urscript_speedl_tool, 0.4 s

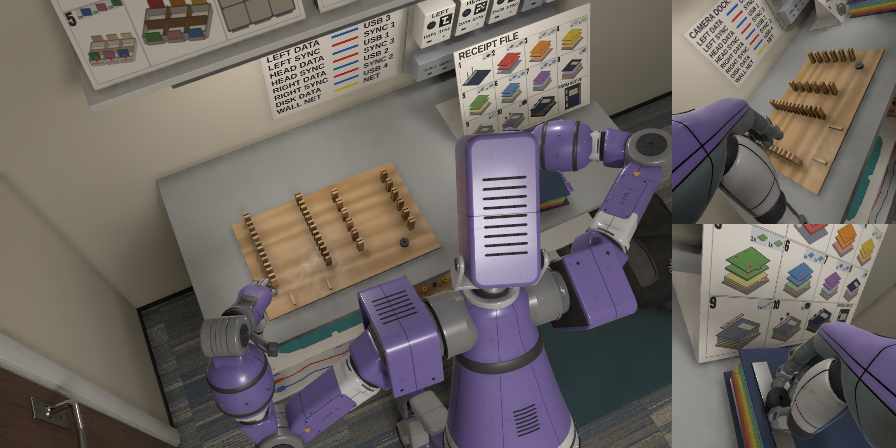R 400 1344 898, 0 100 0, 46 0 89, 13, tips 14 33 124, 24 62 125, 5 59 123, -10 41 63. L -193 1177 397, 0 100 0, -20 0 -98, 96, tips 15 12 123, 21 -106 124, 4 -106 125, -13 -107 122. Base. Camera 1432, -3 89 46, 100 4 0

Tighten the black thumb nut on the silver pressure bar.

speedl(in_tool([-0.001, 0.000, -0.001, 0.00, 0.01, 2.05]), a=5) # right
rq_move(254) # right
set_thumb([0.000, -0.016, 0.010]) # right
set_index([0.001, 0.007, 0.003]) # right
set_middle([0.000, 0.009, 0.005]) # right
set_ring([0.000, 0.000, -0.007]) # right
speedl(in_tool([0.000, 0.000, 0.000, 0.00, 0.00, 0.00]), a=5) # left
rq_move(0) # left
set_thumb([0.000, 0.000, 0.000]) # left
set_index([0.000, 0.000, 0.000]) # left
set_middle([0.000, 0.000, 0.000]) # left
set_ring([0.000, 0.000, 0.000]) # left
set_base([0.000, 0.000, 0.000])
